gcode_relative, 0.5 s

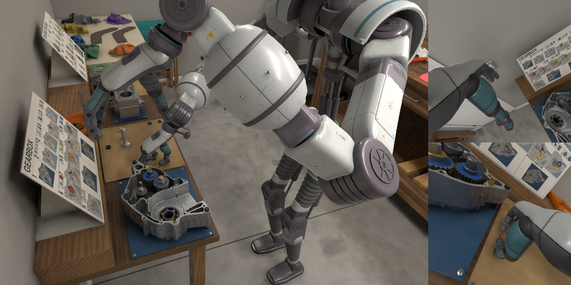R 631 -131 1, 1 1 -100, 100 0 1, 10, tips 24 37 135, 26 80 136, 9 54 92. L 729 303 522, 0 0 -100, -100 0 0, 119, tips 22 14 152, 30 -130 154, 6 -130 154. Base. Camera 773 870 895, -29 -74 -61, -94 35 3

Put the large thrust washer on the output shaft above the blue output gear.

T1 G91 G1 X-0.2 Y-0.6 Z-0.3 A0.0 B0.0 C0.0 S0.0
T1 M100 (thumb) 0.7 9.3 -4.3
T1 M100 (index) 2.1 -12.5 -4.9
T1 M100 (middle) 0.0 0.0 -7.6
